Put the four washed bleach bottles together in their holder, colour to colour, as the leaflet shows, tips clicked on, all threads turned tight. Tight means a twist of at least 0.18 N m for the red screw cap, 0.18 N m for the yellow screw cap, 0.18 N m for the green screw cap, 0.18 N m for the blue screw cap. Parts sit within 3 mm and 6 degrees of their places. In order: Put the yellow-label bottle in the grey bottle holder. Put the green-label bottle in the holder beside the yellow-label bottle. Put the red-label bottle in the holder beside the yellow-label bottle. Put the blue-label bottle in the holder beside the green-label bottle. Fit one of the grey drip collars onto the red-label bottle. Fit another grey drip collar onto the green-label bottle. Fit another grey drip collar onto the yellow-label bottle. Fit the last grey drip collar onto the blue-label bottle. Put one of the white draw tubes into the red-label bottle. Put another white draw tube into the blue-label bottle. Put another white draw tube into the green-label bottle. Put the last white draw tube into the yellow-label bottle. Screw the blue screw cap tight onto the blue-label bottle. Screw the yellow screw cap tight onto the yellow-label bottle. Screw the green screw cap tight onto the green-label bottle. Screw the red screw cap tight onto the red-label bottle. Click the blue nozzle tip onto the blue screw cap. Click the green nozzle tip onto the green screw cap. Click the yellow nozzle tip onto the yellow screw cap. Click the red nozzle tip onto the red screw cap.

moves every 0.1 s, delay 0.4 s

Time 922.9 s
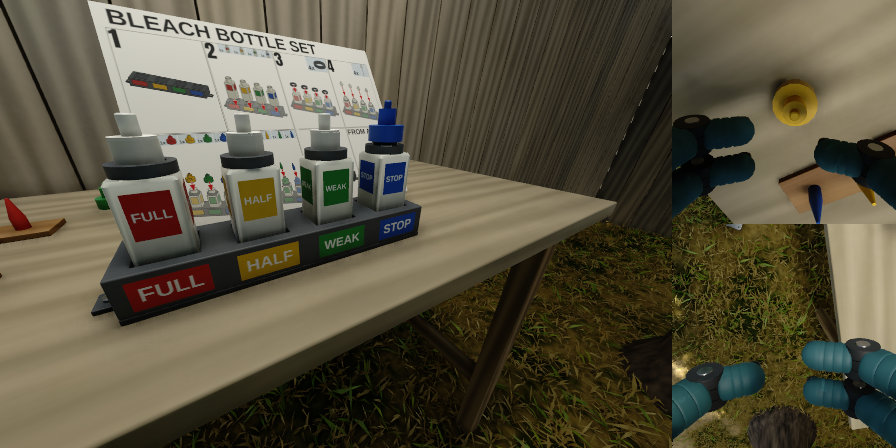C524 R565474292500600500466499594020t500481629i512518631m488518631e627444261 L354517327494600500600506492032t500525629i512476631m488476630e368447255 E500525

L502524501500500500500t500498501i500504501m500504501
L501520500i500504501
L500511499t500498501i500504501m500503501
L499503500t500497501i500505501m500504501
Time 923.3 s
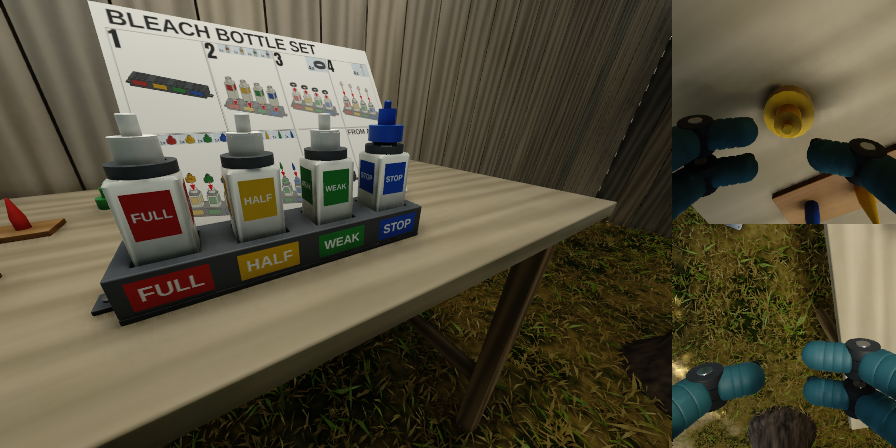C524 R565474292500600500466499594020t500481629i512518631m488518631e627444261 L355525327495600500600505493025t500521628i512478630m488478630e368449256 E500525

L500500500i500505500m500505500
Lt500497500i500505500m500505500
L500500500t500496500i500505500m500505500
Lt500501500i500501500m500501500
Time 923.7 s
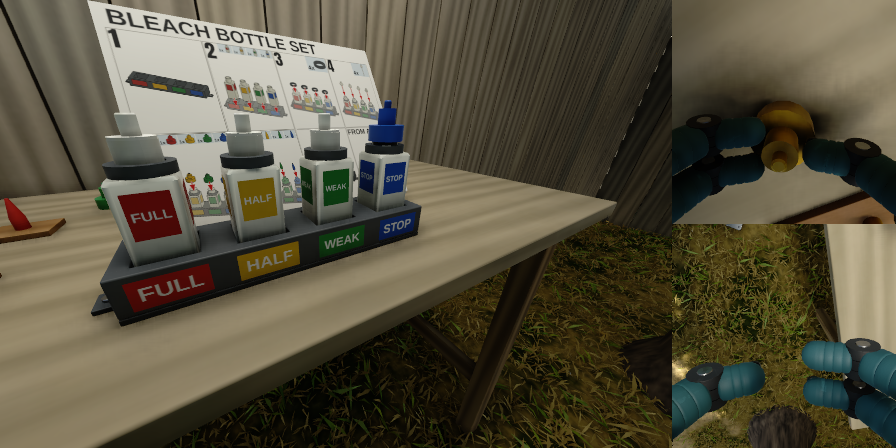C524 R565474292500600500466499594020t500481629i512518631m488518631e627444261 L356532328494600500600506493018t500518629i512483631m488482630e369451258 E500525

Lt500496497i500504498m500503498
Lt500491494i500507495m500507495
L500500500500499500500t500488492i500509494m500509494
L501495500500497500500m500509495
